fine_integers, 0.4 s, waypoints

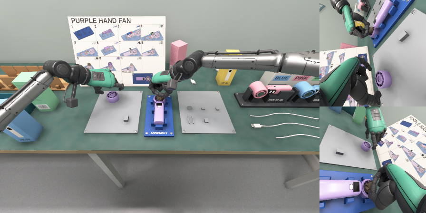R 577 3 41, 4 4 -100, 52 85 6, 0, tips 18 41 102, 20 53 103, 6 44 72, -10 40 64, -21 39 58. L 607 210 44, 45 8 -89, -25 97 -3, 41, tips 15 -9 117, 15 -85 118, 7 -43 74, -10 -40 66, -22 -39 59. Base. Head 0 39. Camera 154 0 452, 66 0 -75, 0 -100 0
57708,259,4106,8454,30007,816,0,1798,4107,10168,1965,5319,10305,643,4376,7182,-982,4031,6381,-2096,3897,5780,60664,21006,4366,-3443,26418,357,4073,1495,-860,11723,1481,-8524,11790,653,-4341,7408,-1020,-4045,6603,-2170,-3939,5914,0,0,0,8,6804

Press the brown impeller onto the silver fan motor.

57478,20,3800,8424,30088,571,15,1885,4918,9977,2064,4493,10200,646,4383,6707,-975,4023,5913,-1996,3897,5480,61031,21099,2828,-3562,26482,399,4130,1515,-789,11741,1508,-8569,11789,654,-4342,7419,-1023,-4050,6621,-2142,-3940,5915,0,-8,-4,6,6804
